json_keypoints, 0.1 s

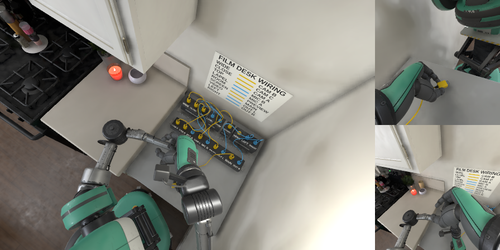R 401 203 506, -38 55 -74, 82 57 0, 10, tips 15 29 124, 15 65 126, 6 43 74, -10 40 66, -22 39 59. L 406 108 46, -26 6 -96, 27 96 -1, 5, tips 18 -32 124, 16 -60 125, 7 -44 63, -10 -41 57, -22 -41 51. Base. Camera 353 72 1028, 25 26 -93, 85 -52 8
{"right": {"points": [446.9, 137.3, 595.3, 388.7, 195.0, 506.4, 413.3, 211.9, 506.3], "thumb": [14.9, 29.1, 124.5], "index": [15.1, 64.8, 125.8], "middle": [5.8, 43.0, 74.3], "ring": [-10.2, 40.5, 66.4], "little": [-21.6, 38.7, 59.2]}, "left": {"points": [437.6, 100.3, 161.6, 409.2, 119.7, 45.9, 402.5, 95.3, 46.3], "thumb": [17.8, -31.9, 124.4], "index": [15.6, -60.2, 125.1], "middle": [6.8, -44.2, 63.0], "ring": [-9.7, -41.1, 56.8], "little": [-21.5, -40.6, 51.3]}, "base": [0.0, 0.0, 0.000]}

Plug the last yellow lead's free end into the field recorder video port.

{"right": {"points": [447.0, 137.2, 595.3, 388.8, 194.9, 506.4, 413.4, 211.8, 506.3], "thumb": [14.8, 29.2, 124.5], "index": [14.9, 64.5, 125.7], "middle": [5.7, 43.1, 74.5], "ring": [-10.3, 40.6, 66.5], "little": [-21.0, 38.8, 58.7]}, "left": {"points": [438.5, 101.4, 166.4, 410.1, 117.6, 50.5, 405.0, 98.3, 50.8], "thumb": [20.9, -63.7, 110.4], "index": [21.4, -30.2, 110.3], "middle": [6.8, -44.8, 62.3], "ring": [-10.5, -41.8, 56.2], "little": [-21.1, -40.4, 51.2]}}
